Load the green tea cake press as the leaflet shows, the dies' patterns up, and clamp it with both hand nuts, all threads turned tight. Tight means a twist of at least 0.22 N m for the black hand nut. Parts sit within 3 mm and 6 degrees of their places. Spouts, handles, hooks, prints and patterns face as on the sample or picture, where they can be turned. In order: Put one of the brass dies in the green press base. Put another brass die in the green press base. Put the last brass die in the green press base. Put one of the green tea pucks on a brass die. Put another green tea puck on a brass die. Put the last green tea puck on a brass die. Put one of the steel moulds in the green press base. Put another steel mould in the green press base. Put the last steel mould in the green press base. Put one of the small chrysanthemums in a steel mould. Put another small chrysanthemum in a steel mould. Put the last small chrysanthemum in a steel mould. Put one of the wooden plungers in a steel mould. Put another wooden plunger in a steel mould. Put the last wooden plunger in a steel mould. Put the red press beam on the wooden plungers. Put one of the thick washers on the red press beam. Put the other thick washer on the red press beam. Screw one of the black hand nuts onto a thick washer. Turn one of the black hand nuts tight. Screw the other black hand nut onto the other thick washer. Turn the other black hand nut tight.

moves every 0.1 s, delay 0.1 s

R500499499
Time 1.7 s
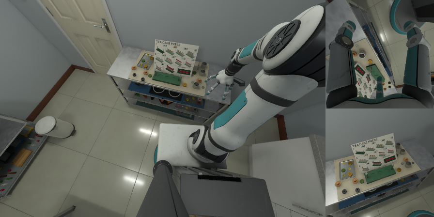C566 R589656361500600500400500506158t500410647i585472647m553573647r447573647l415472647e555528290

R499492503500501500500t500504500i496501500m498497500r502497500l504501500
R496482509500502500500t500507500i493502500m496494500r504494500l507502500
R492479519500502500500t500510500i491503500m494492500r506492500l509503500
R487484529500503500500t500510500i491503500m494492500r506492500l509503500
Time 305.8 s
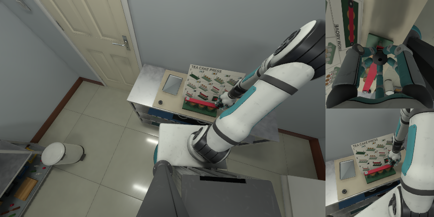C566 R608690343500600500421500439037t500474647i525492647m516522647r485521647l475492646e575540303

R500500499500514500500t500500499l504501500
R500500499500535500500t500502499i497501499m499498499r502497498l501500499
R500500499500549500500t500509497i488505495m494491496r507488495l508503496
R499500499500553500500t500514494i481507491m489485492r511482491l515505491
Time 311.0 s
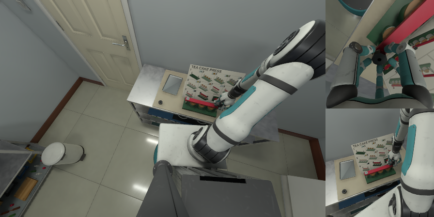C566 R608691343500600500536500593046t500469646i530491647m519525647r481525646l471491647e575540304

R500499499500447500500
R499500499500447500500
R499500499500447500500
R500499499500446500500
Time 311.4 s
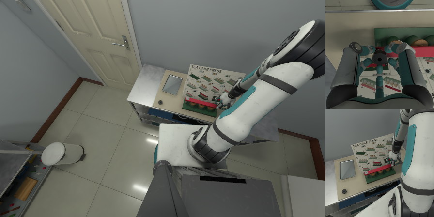C566 R608691343500600500459500591046t500469646i530491647m519525647r481525646l471491647e575540304

R500499499501446500500
R500499499501447500500
R500499499500447500500
R500499499500446500500
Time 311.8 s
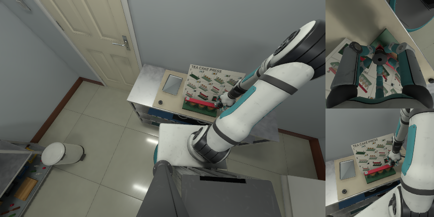C566 R608691343500600500406500534046t500469646i530491647m519525647r481525646l471491647e576540304

R500499499500446500500
R500499499500447499500
R499499499500448499500t500501500i499500500m499499500r501500500l502500500
R499500499500465500500t500504500i496501500m497496500r503497500l505501500
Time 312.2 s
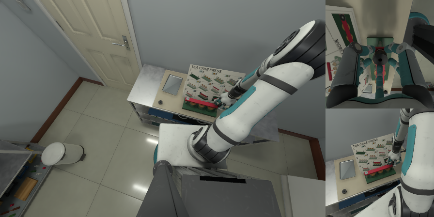C566 R608691343500600500410500457046t500469646i530491647m519525647r481525646l471491647e575540304

Rt500505500i495501500m497495500l505502500
Rt500505500i495501500m497495500r503496500l505502500
Rt500505500i495502500m496495500r503496500l506502500
Rt500505500i498501500m499499499r503496500l501500499
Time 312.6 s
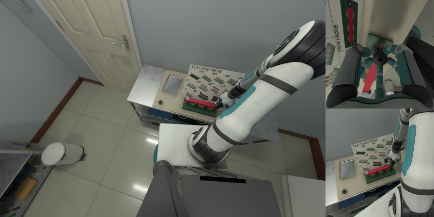C566 R608691343500600500421500439037t500475646i525491647m516522647r484522646l475492647e575540304

Rt500499500i500500499r503496500l501500499
R500499499500501500500t500505498i492503497m494492496r504494497l509503496
R500499499500518500500t500510494i484505492m488484491r508488492l518506492
R500499499500539500500t500512494i482506491m488484491r509487491l518506491
R500499499501551500500i484506492m488485491
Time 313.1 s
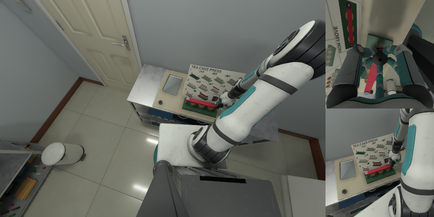C566 R608691343500600500415500448033t500476646i524492647m516521647r486520647l477492647e575540304

R500499499501553500500t500512494i482506491m487484490r510486491l518507490
R500499499500553500500t500514493i480507489m485482488r511484490l521507489
R499499499500554500500t500516492i478507488m484480487r512482488l523508487
R499499499500554500500
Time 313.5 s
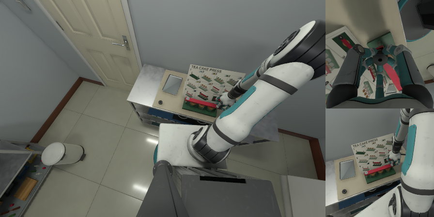C566 R608691343500600500405500531032t500477646i523492646m516520647r486519646l478492647e576540304

R499499499500554500500m484481487
R499498500500553500500
R499498500500553500500
R499499500500554500500
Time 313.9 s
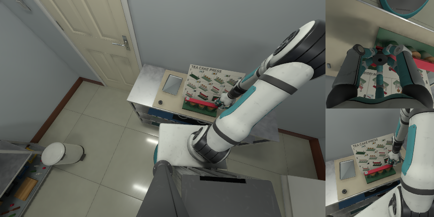C566 R608691343500600500455500589032t500477646i523492646m515520647r486519646l478492647e575540304

R499499500501554500500
R499498500501554500500
R499498500500554500500
R499499500500553500500
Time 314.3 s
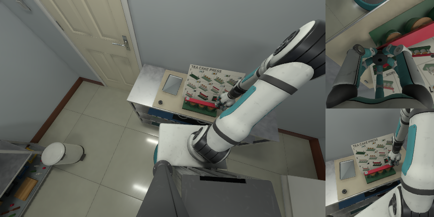C566 R608691343500600500533500594032t500477646i523492646m515520647r486519646l478492647e575540304

R499499500500553500500
R499498500501554500500
R500499501501554500500i478506488r513483488l522510487
R500499501500554500500
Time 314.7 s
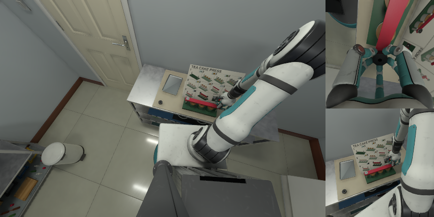C566 R608691343500600500590500543032t500477646i523492646m515520647r486519646l477492647e576540304

R500498501500554500500
R500499501500553500500
R500499500501553500500
R500498500501554500500
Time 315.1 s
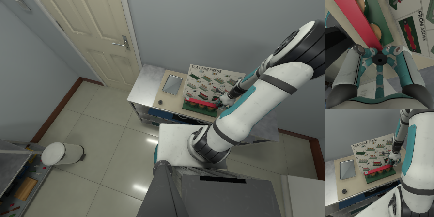C566 R608691343500600500597500475032t500477646i523492646m515520647r486519646l477492647e576541304

R500499500500554500500
R500499500500554500500
R500498500500554500500
R500499500500553500500
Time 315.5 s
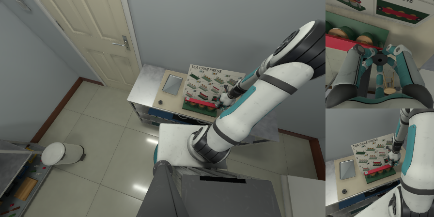C566 R608691343500600500550500413032t500477646i523492646m515520647r486519646l477493647e576540304

R500499500500553500500
R500498500500554500500
R500499500500544500500t500509496i487503494m491489494r507490494l513505494
R500499499500522500500t500501500i499500500m499499500r501499500l501500500
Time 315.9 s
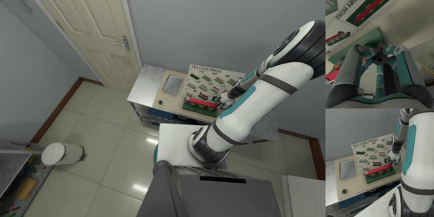C566 R608691343500600500465500406032t500477646i523492646m516520647r486520646l477493647e576541304

Rt500499500i501500500m500501500r499500500l499500500
R500499499500499500500
R500499499500488500500t500499499i500500499m500500499r500500499l500500499
R500499499500468500500i500500499m500500499r500500499l499500499
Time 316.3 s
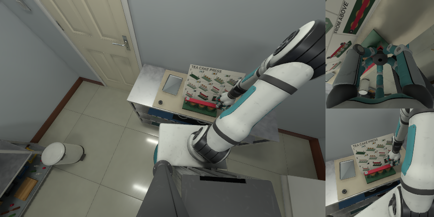C566 R608691343500600500455500411036t500475647i525492647m517522648r485521647l476492647e576540304

R499499499500453500500t500496499i504498499m503503499r498503499l496499499
R499499499500447500500t500495501i505497500m503504500r497505500l494499500
R500499499501446500500t500495501m502503500r497505500
R500500499501446500500i502499501r498503500l498499500
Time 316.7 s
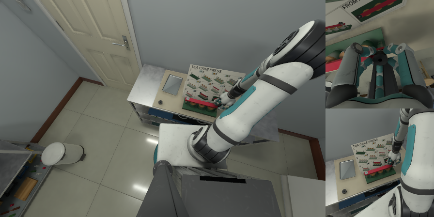C566 R608691344500600500524500403044t500471646i529490646m519525647r482524646l471491647e576540304

R500500498500447500500r500500501
R500499499500447500500t500499500r501499500
R500499499500446500500
R500499499500446500500
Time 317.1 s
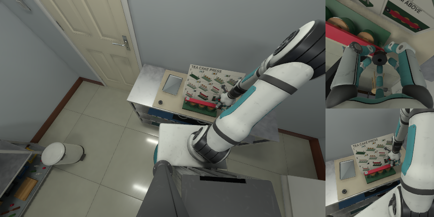C566 R608691343500600500580500440047t500469647i530490647m519525647r481526647l470490646e576540304

R500499499500447500500
R500499499500447500500
R499499499500446500500
R499499499500446500500
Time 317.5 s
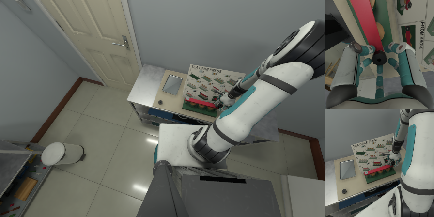C566 R608691343500600500599500516047t500469647i530490647m519525647r482525646l470490646e576540304

R500499499500447500500
R500500499500447500500
R500500499500446500500
R500499499500446500500
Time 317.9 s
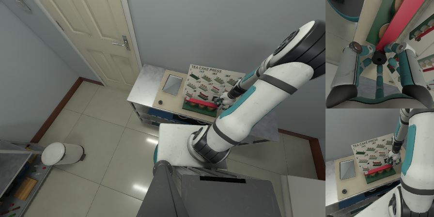C566 R608691343500600500549500587047t500469647i530490647m519525647r482525646l470490646e576540304

R500499499500447500500
R500499499500447500500
R500499499500446500500
R499499499500446500500
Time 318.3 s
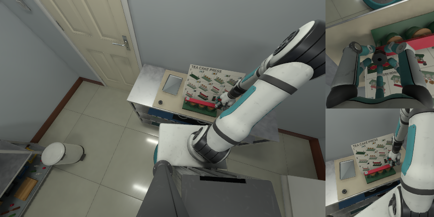C566 R608691343500600500472500596047t500469647i530490647m519525647r482525646l470490646e576540304

R499499499500447500500
R500499499500447500500
R500499499501446500500
R500500499501446500500
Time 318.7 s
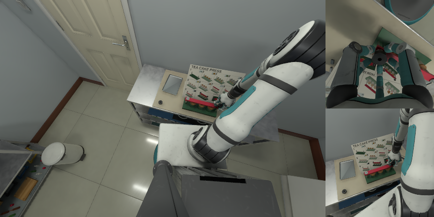C566 R608691343500600500417500556047t500469647i530490647m519525647r482525646l470490646e576540304

R500500499500447500500
R500499499500447500500
R499499499500446500500
R500499499500450500500t500502500i498501500m498499500r500499500l501501500
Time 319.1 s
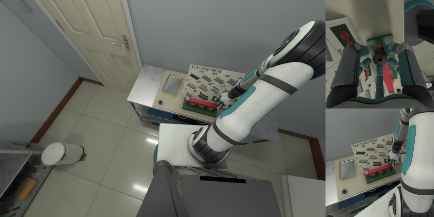C566 R608691343500600500404500471047t500469647i530490647m519525647r482525646l470490646e576540304

R500499499500469500500t500505500i495502500m497496500r502496500l504502500
Rm497496500
Rt500505500i495502500m497496500r503497500l504501500
Rt500505500i495502500m497496500r503497500l505501500
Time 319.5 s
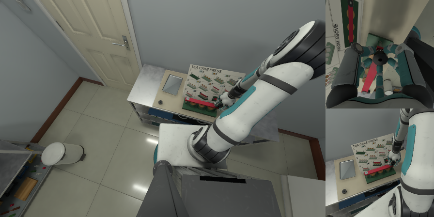C566 R608691343500600500422500437039t500473647i526491647m516522647r483522646l474492646e576540304

Rt500505500i499501500m497496500r503497500
Rt500500499m500500499r500501500l505501500
R499500499500504500500t500505497i491503496m495493496r504495497l506502497
R499500499500522500500t500514493i478507489m487482489r512484490l518506490
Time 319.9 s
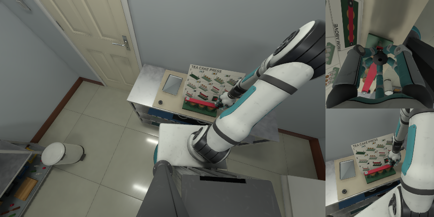C566 R608691343500600500422500438035t500476647i526491648m516521648r484521647l476492647e576540304

R500500499500541500500t500520489i471510482m482476483r516477484l525508483
R500499499500550500500t500521489i470511481m481476482r516477484l526508483
R499499499500552500500t500522487i468512478m480474479r518475481l529508480
R499499499500552500500t500524485i466513475m478471476r520473478l532509477
